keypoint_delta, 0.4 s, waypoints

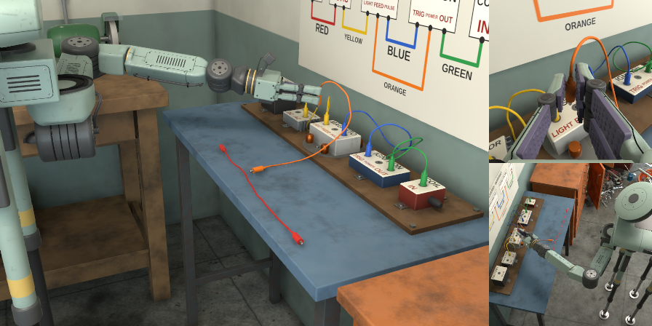R 174 391 1317, 98 15 -15, -17 10 -98, 12. Base. Camera 542, 0 41 91, 100 1 0

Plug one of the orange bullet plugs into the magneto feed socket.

R543542474499495519508488541 B500500500
